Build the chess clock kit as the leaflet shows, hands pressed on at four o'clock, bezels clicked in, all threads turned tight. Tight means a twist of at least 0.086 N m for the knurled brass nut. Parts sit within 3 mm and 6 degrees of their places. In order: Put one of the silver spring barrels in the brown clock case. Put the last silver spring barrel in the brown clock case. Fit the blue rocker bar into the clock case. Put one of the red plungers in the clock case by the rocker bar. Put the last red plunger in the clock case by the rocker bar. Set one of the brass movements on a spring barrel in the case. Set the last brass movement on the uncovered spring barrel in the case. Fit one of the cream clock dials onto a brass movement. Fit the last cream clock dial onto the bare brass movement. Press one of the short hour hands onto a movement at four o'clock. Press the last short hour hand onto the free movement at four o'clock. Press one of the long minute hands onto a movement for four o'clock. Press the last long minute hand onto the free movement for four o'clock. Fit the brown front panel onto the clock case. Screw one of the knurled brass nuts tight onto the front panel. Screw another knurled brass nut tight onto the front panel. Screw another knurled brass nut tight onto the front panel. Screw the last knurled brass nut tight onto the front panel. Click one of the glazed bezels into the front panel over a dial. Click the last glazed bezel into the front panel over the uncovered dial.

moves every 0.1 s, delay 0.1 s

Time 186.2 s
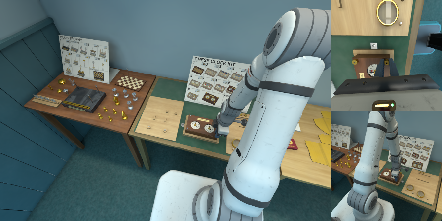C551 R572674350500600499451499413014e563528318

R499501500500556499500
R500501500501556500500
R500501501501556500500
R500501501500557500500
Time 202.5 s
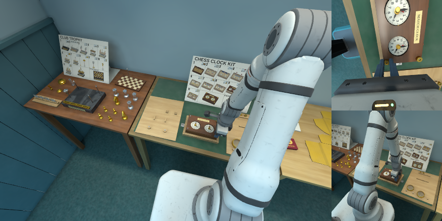C551 R572674350500600500558500581014e563528319

R500501500500557499500
R500501500500557499500
R500501500500557500500
R500501500501553500500
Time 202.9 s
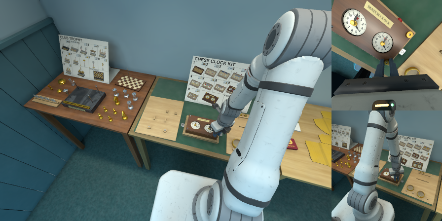C551 R572674350500600499598500521014e563528319

R500501500500534500500
R500501500500513500500
hold
hold
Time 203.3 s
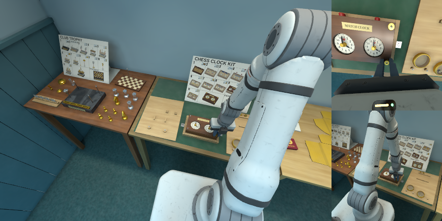C551 R572674350500600500600500491014e563528319

R500501500500500500510
R500501500500500500505
hold
hold
R500499500500496500500
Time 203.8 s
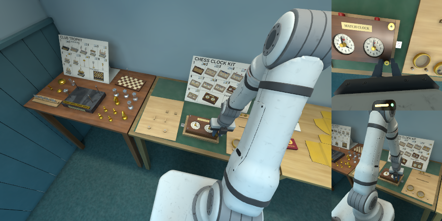C551 R572674350500600500600500491019e563528319

R500499500500477500500
R500498500500456500500
R500499500500446500500
R500499500500444500500
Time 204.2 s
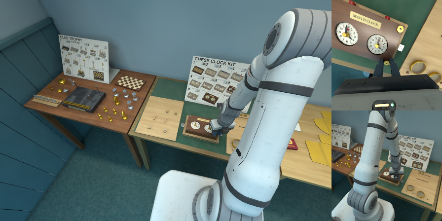C551 R572674350500600500594500534019e563528319

R500500500500443500500
R500500499500443500500
R500500499500444500500
R500500500499444500500
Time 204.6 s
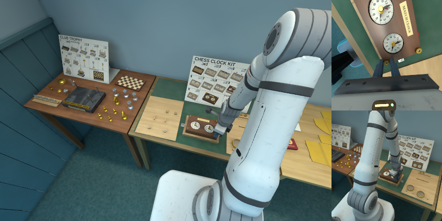C551 R572674350500600500527500596019e563528318

R500500500499443500500
R500500500500443500500
R500499500500444501500
R500499500500444500500
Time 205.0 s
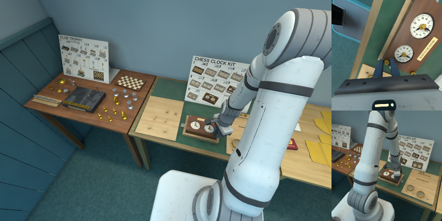C551 R572674350500600500455500590019e563528318

R500500500500444500500
R500500500499444500500
R500500500499443500500
R500500500500443500500
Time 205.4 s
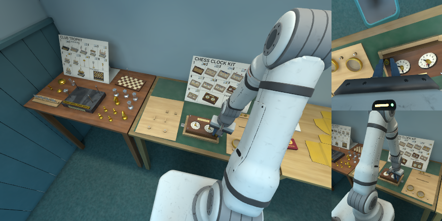C551 R572674350500600499401500516019e563528319

R500500500500444500500
R500500500500444500500
R500500500499443500500
R500500499499443500500
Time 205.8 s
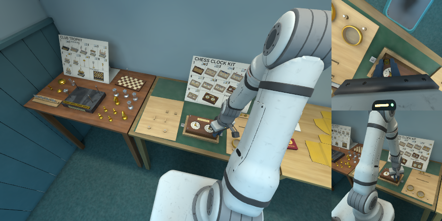C551 R572674350500600499422500437019e563528319

R500500500500444500500
R500500500500444501500
R500499500500444500500
R500499500500444500500
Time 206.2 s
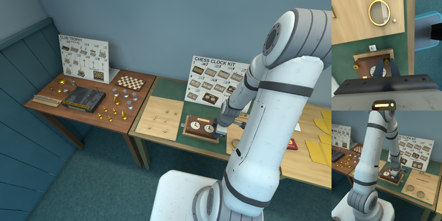C551 R572674350500600499484499401019e563528319

R500500500500444500500
R500500500500444500500
R500500500500443500500
R500500500500447500500
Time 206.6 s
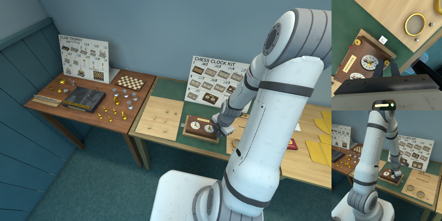C551 R572674350501600500571499430019e562528319

R500500500500467500500
R500500500500488500500
hold
hold
